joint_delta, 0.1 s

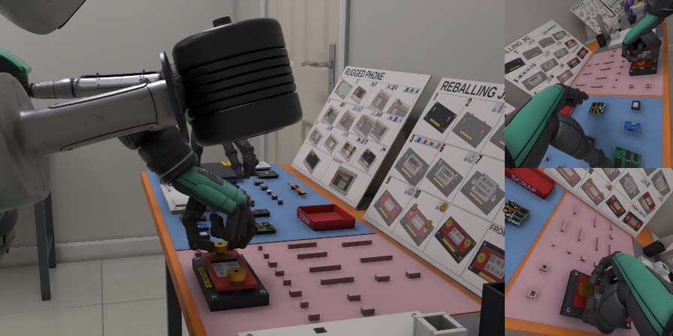R joints 124 9 -100 117 67 -95 121, 436 72 30, 0 1 -100, 98 -21 0, 7, tips 10 31 106, 18 62 107, 6 44 66, -10 40 59, -21 40 54. L joints 115 97 -92 111 132 -61 -44, 478 320 90, 0 -29 -96, -63 75 -23, 96, tips 15 12 123, 21 -106 124, 4 -106 125, -13 -107 122, -28 -104 102. Torso joints 99. Base. Camera 277 -733 335, 24 95 -21, 97 -25 0

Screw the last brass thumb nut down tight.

R489465508463528450571493t511518491i504483489m500500497r500501497l500501499 L499500499498502500497500 B500500500
